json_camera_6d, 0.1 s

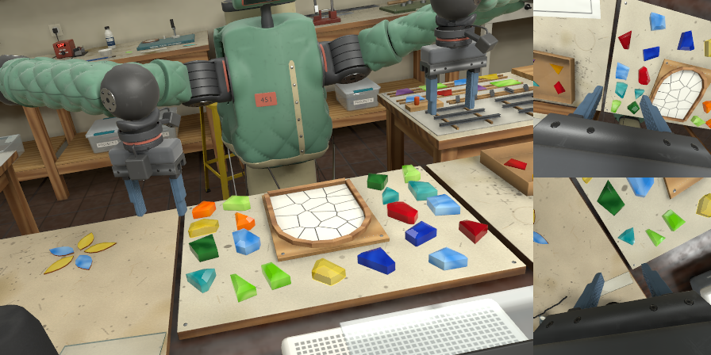R -185 53 813, 13 89 44, 97 -3 -22, 67. L 368 -145 931, 13 89 43, -99 16 -4, 66. Camera 1371, -13 -89 -43
{"right": {"position": [-0.185, 0.053, 0.813], "rotation": [0.184, -0.453, 0.872, 0.975, -0.031, -0.221], "gripper": 0.067}, "left": {"position": [0.368, -0.145, 0.931], "rotation": [0.106, 0.423, -0.900, -0.986, 0.163, -0.040], "gripper": 0.066}}

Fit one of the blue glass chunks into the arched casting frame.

{"right": {"position": [-0.167, 0.088, 0.839], "rotation": [0.334, -0.453, 0.827, 0.934, 0.040, -0.355], "gripper": 0.067}, "left": {"position": [0.373, -0.103, 0.958], "rotation": [0.098, 0.425, -0.900, -0.987, 0.160, -0.032], "gripper": 0.066}}
